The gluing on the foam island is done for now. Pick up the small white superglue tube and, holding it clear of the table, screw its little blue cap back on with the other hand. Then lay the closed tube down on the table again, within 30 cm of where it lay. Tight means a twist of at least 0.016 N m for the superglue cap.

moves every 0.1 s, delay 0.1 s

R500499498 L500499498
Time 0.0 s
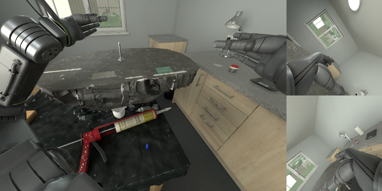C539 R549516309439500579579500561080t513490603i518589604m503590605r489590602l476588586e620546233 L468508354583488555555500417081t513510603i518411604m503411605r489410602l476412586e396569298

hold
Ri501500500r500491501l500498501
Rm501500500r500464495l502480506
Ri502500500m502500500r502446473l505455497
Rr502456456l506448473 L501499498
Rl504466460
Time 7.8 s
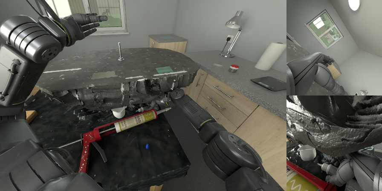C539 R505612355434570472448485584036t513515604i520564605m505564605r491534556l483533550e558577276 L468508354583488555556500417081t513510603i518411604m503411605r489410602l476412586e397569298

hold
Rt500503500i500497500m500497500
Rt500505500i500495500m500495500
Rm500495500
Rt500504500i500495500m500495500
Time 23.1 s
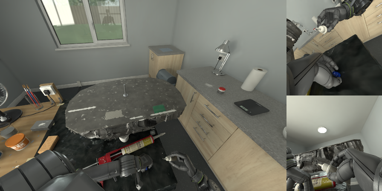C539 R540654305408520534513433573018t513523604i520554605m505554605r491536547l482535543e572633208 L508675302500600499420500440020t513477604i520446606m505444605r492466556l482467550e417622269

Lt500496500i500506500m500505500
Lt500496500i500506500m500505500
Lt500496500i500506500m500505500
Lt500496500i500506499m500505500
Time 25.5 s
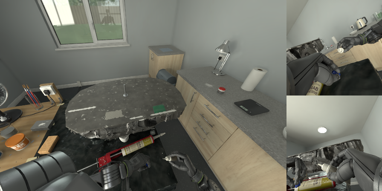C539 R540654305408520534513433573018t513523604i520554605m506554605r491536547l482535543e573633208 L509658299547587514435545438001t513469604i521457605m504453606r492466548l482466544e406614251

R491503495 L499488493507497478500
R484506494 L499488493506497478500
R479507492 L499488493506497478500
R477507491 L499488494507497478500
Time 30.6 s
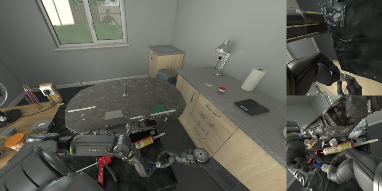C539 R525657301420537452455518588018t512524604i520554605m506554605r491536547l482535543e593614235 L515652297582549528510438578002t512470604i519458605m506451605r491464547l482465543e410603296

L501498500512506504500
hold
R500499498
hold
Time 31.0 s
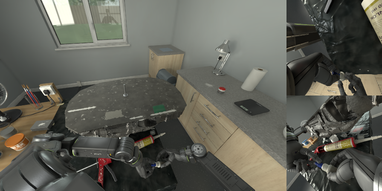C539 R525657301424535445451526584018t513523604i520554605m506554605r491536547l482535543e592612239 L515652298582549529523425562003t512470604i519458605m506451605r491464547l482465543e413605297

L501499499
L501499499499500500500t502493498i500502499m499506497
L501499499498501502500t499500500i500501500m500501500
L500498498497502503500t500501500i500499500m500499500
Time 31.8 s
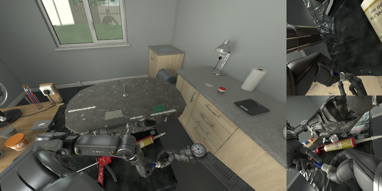C539 R525657301424535446452525584018t512523604i520554605m506554605r491536547l482535543e592612239 L515652297581553526526429565007t512472604i520457605m506448606r491464547l482465543e414605298

R501499496515510505500 L500499498456471486500t501505500i500485499r500502505l500501502
R501499495517511506500 L501499499450466484500i500487500m500497500r500501504l501502505
R501499495518512506500t503514496m499493497 L500499500448463483500i500495500l500500503
R501499495518512506500e498514470 L500499501447462483500i500500501r501502503l500500502e487510467
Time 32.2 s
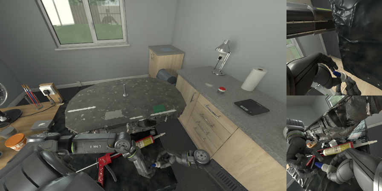C539 R525657301417538459460510591018t512523604i520554605m506554605r491536547l482535543e594616231 L515652297580555524496465594023t512477604i520443605m506442605r491466551l482466545e409602295

R501499496518513506500 L500500501446462482500i500502500r501502503l500500501
R501500496518513506500 L500500500446462482500r500501503l500500501
R501500495518513506500 L500500500446462482500i500501500r500499502l501501503
R501500495518512506500 L499500499446462482500
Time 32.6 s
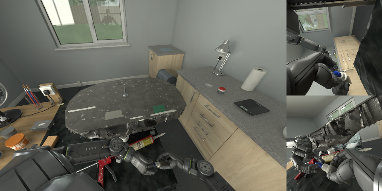C539 R525657301410539480474487596018t514523604i520554605m505554605r491536547l482535543e592622220 L515652297580555524454529584023t512478604i520443605m506443605r492467554l482467548e406607282

R501500495518512506500 L499500499446462482500l500500501
R500501495518512506500 L500500498446462482500l500500501
R500501496518513506500 L500500498446462482500
R500501496516512506500t500515495i499494498 L500500498451465484500
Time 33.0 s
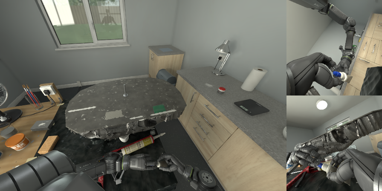C539 R526657301406535501488466593018t514523604i520554605m505554605r491536547l482535543e585628211 L515652298580555525440577523022t513478604i520443605m506443605r492466555l482467550e408616260

R501501496513510505500 L500500498460471486500
R500501497510507503500 L500500498472480490500
L500499499485489494500
R500500500
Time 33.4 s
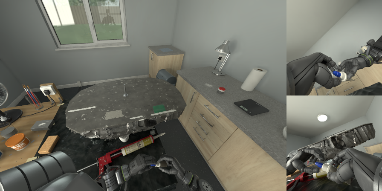C539 R526657300406528518502451587018t513524604i520554605m505554605r491536547l482535543e575633205 L515652298580555525456582463022t513478604i520443605m506443605r492466555l482467550e414619240

hold
hold
L501500498500500500500
Lt500498500i500503500m500503500
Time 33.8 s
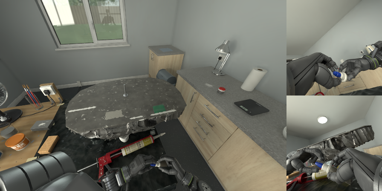C539 R526657300406527520503449586018t513524604i520554605m505554605r491536547l482535543e574633205 L515652298580554525459580457022t513478604i520443605m506443605r492466555l482467550e415619237

Lt500496500i500505500m500505500
L500499499i500505500m500505500
Lt500497500i500505500m500505500
Lt500497500i500505500m500505500
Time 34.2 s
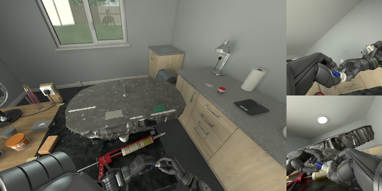C539 R526657300406527520503449586018t513524604i520554605m505554605r491536547l482535543e574633205 L515652298580554525459580457015t513475604i520447605m506447605r492466555l482467550e415619237

Lt500497500i500505500m500505500
Lt500497500i500506500m500505500
Lt500498500i500506500m500506500
Lt500501500m500501499
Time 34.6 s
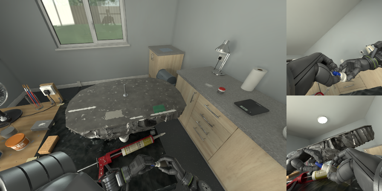C539 R526657300406527520503449586018t513524604i520554605m505554605r491536547l482535543e574633205 L515652298580554525459580457008t513473604i520453606m506452606r492466555l482467550e415619237

Lt500494498i499502498m499503498l500500499
Lt501487496i499503498m499504497r500500498l501500498
Li499502498
Lt501489497i499504499m500505498r500500497l501500498
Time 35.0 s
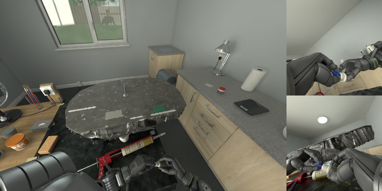C539 R526657300406528520503449586018t513524604i519554605m505554605r491536547l482535543e574633205 L515652298580554525459580457005t513472604i520455605m505454605r492466555l482467550e415619237

Lt501491497i499505498l501500498
R500499499499499500500 L500500499502501501500r500500498
R500499500495496499500 L500500499513509504500r500500498l500500498e494500515
R500499501490493497500 L500500499525517508500
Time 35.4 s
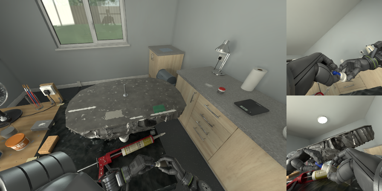C539 R526657300406527519503449586018t513524604i519554605m505554605r491536547l482535543e574633205 L515652298580554525459580457004t513471604i520455605m505453605r492466552l483467547e415619237

R500499502485490495500 L500500500537525512500i499504498r500500498l500500498
R500499503483488494500 L500500501543530514500
R500498503481487494500 L500500501547533516500t501489496m499506497r500500498l500500498
R500499503481487494500e532478530 L500500500548534516500t501488496i498505498
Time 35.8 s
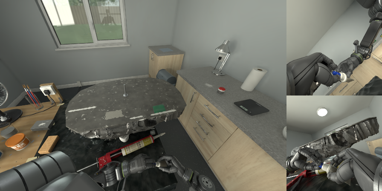C539 R526657301406533505492462592018t513524604i519554605m505554605r491536547l482535543e582630210 L515652298580554526444583500004t513471604i520455605m505454605r492466550l483467545e411618251

R500499502480487493500 L500500499549534516500t501487496i498506498m500507497r499499498l500499499
R500499502481487493500 L499500499549534516500i498507498m500507497
R500499502481487493500 L499499499549534516500t500487496l500499499
R499499502481487493500 L499499500549534516500r500499499l500499499e501472557
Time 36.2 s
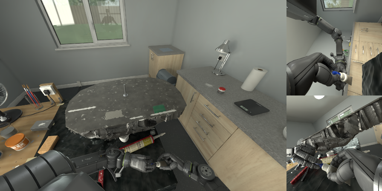C539 R525657301409538483475485596018t512524604i519554605m505554605r491536547l482535543e592622220 L515652297580554525444553563004t514470604i520454605m505454605r492466548l482466544e406612273

R499499502481487493500 L499499500548533516500
R499499502481487493500 L499499500548533516500
R499499502481486493500 L499499500549533516500t496488495i498509496m500505497r500499499l500499500
R499500502481486493500 L499499500548533516500t496489496i498508497
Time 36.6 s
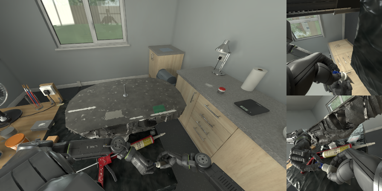C539 R525658301416538461461509592018t512524604i520554605m505554605r491536547l482535543e594616231 L515652297580554525471498596002t517469604i520454606m505456605r492465547l482465543e407603291

R500500502482487494500 L500500501546531515500t494493497i498507497m500502499
R500499501483489494500 L500499501542528514500m501500500
R500500500486491495500 L500499501535523511500i498509497
R499500500489492496500 L500498500528518509500t492495498i498509496m501498501
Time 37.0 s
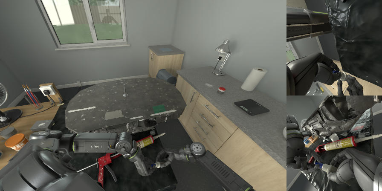C539 R525658301426533441449531580018t513524604i520554605m505554605r491536547l482535543e591611242 L515652297580554524511446584000t519468603i520452606m505459603r492464547l482465543e412602298

Rt501510497i500495499m500491496 L501498500518511506500t493492497i498510496m500499500
Rt500501500i500499500m500496499 Lt494488496m500501499
Rt500496502i500502501m500498500r500500501l500499501 L501499499t496485495m500502499
Rr500499502l501499502 Li498508497m500504499
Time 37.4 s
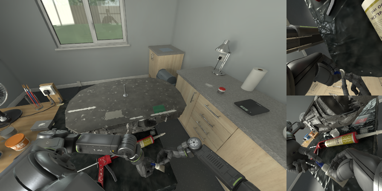C539 R525658302432529433445540573002t514535601i519548604m505551604r491536547l482535543e588609247 L515652297580554525528429564004t516471604i521453605m505455604r492464547l482465543e415604300

Rm500499500r500499502l501499503
Rr500499502
hold
hold
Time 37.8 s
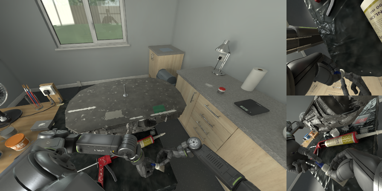C539 R525658302432529433445540573008t513530603i519551604m505552605r491535550l482534545e588609248 L515652297580555525529429564004t516471604i521453605m505455605r492464547l482465543e415604300

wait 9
Lt498486495i497509497
hold
hold
hold
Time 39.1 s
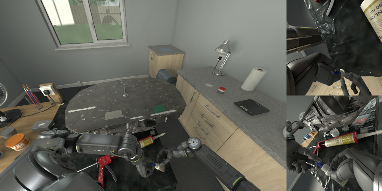C539 R525658302432529433445540573008t513530603i519551604m505552605r491534550l482534546e588609248 L515652297580555525529429564004t516471604i521453606m505455605r492464547l482465543e415604300

R501499496505506503500t500499500i500501500m500499499r500500501l500500501
R502499494509513505500t499493501i501506501m500504500r500500502
R503499491512517508500t499487502i501511501m500510501l500500501
R503499491513519509500t499486502i501512501m500511501r500500502l500500501
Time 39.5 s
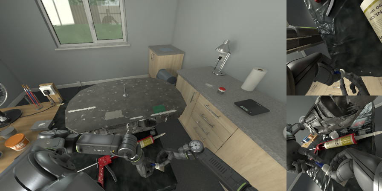C539 R525658301426530440450534580015t513527603i519554605m505555605r491534552l482534546e590610244 L515652297580555525529429564004t516470604i521453606m505455605r492464547l482465543e415604299

R503499491514519509500m500509500l500500501 Lt498491497i497508497m500502499
R502500492514520509500t500495500m500506500r500500502l500500501e508517457
R502500492514520509500l500500501
R502500492514520509500m500499500r500500502l500500501 Lt500491497m500503498
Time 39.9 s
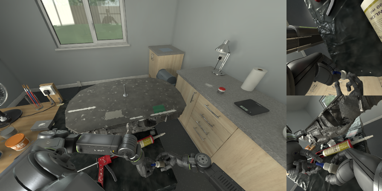C539 R525658300412530463466516593037t512515605i520564606m505566605r491534554l482534548e594616230 L515652298580555525528429564004t515470604i520453606m505454605r492464547l482465543e415604300

R502501492514519508500l500500501
R501501493513519509500
R500501493513519509500m500498500r500499501
R499502494514519509500m500498500
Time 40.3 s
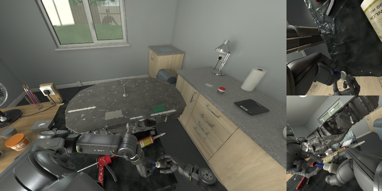C539 R526658299404525488487498599037t512515605i520564606m505566605r491534555l481534549e592623216 L515652298580555525528429564004t515470604i520453606m505454605r492464547l482465543e415604300

R498504494514520508500
R496505495513519508500m500498500
R494507497511517508500
R493507499509514506500 Lt501491497
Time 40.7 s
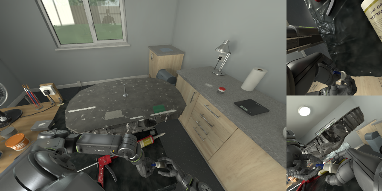C539 R525658298402515513510482598037t512515605i520564606m505565606r491533556l481534549e580631203 L515652298580555525528429564004t515470604i520453606m504454605r492464547l482465543e415604300

R494506499506509504500m500498499
R497503499503505502500m500498499
hold
R500500499
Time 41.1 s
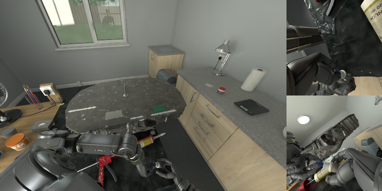C539 R523660299403510524521476595036t512515605i520564606m505564605r491533556l481534549e570634199 L515652298580555525528429564004t515470604i520453606m505454605r492464547l482465543e416604300

hold
hold
R501498502505495498500t500505500i500494500m500500501l501499501
R501498504510492496500m500501500
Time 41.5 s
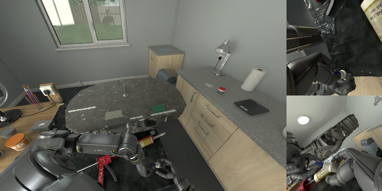C539 R523660299403510524521476595036t512515605i520564606m505563605r491533556l481534549e569634199 L515652298580555525528429564004t516470604i520453606m505454605r492464547l482465543e415604300

R502498505511491496500t500505500i500496500l501499501
R502498504509492497500t500505500i500500499
R501498502505495498500t500505500
R500499500501497498500t500505500 Lt502491497
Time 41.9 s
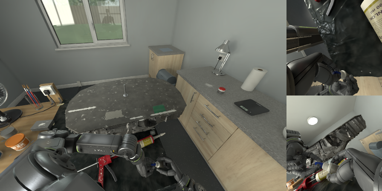C539 R524660300402512516511465593028t512521605i520560605m505564605r491533556l482533550e570634205 L515652298580555525528429564004t516470604i520453606m505454605r492464547l482465543e415604300

R500499500496494498500t500504500
R500499500490489497500t500501499e525491515
R501499501486485495500t501505498i499497500m500497500r500501499l500500499
R501499502483484495500t501507498i499496500m500496500r500500497l500500498
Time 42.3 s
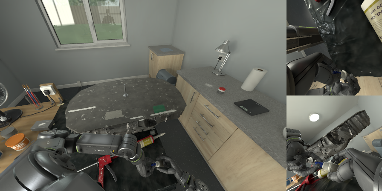C539 R524660300401515506502470595026t512524605i520561605m505564605r491533556l482533550e573633209 L515652298580555525528429564003t517470604i520453606m505455605r492464547l482465543e416604300

R501499502482483494500t501505499i499497500m500497500
R501499502482483494500t501505499i500497500l501500498 Lt500491497m500501500
R500499501484484495500t501506498i500496499m500499499r500500498l501500498
R500499501485485495500t501507498i500495499m500498499r500500498
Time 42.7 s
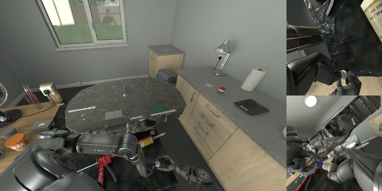C539 R524660300403520483481491598023t512525604i520561605m505561605r492533553l482533548e583628217 L515652298580555525528429564003t518470604i520453606m505456604r492464547l482465543e415604300

R500499501490490497500t501508498i499495499r500500498l500500498 Lt498491497
R500499500i499495499r500500498l500500498
R500499499498498499500t502509498m500498500r500500498
Ri499494499r500500498l500501498
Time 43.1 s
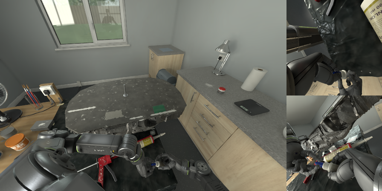C539 R524660300406520471471502596021t512526604i520560605m505560604r492533551l482533545e587624224 L515652297580555525528429564002t519469604i520453606m504456605r492464547l482465543e415604300

Rt502510498m500497500r500501498 Lt496492497
Rt502510497i499493499m500497499
Rr500501498l500501499 Lt498496499i499504499
Lt501500500i500501500
